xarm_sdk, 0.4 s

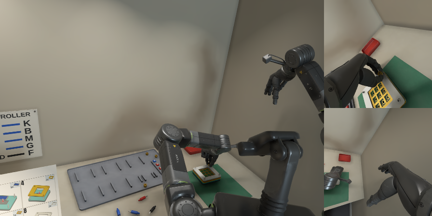R 545 -86 1294, 0 0 -100, 100 -1 0, 96, tips 15 -12 123, 21 106 124, 4 106 125, -13 107 122, -28 104 102. L 631 90 848, 1 1 -100, -95 -31 -1, 7, tips 17 -36 124, 24 -59 125, 6 -57 124, -10 -43 56, -22 -42 51. Base. Camera -459 280 1599, 92 8 -39, 14 -99 10
right.set_servo_cartesian([544.8, -86.4, 1293.5, 179.8, 0.0, 89.7])
right.set_gripper_position(850)
right.move_thumb(14.9, -12.0, 123.1)
right.move_index(21.1, 105.6, 124.2)
right.move_middle(3.9, 106.3, 125.3)
right.move_ring(-12.5, 106.7, 121.6)
right.move_little(-28.1, 104.4, 102.2)
left.set_servo_cartesian([630.5, 90.2, 848.3, -179.3, 0.4, -71.7])
left.set_gripper_position(60)
left.move_thumb(16.9, -36.0, 123.8)
left.move_index(23.8, -58.8, 125.5)
left.move_middle(6.4, -56.8, 124.2)
left.move_ring(-10.1, -42.5, 55.9)
left.move_little(-22.0, -42.2, 50.7)
base.move(0.0, 0.0, 0.0)

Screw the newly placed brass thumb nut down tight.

right.set_servo_cartesian([545.1, -85.8, 1293.4, 179.9, 0.0, 89.7])
left.set_servo_cartesian([630.8, 92.3, 848.0, -179.2, 0.1, -115.4])
left.set_gripper_position(0)
left.move_thumb(15.8, -52.5, 117.8)
left.move_index(21.9, -49.3, 122.0)
left.move_middle(5.9, -53.3, 122.5)
left.move_ring(-10.2, -42.6, 55.9)
left.move_little(-21.4, -41.3, 51.0)
base.move(0.1, 0.0, 0.0)
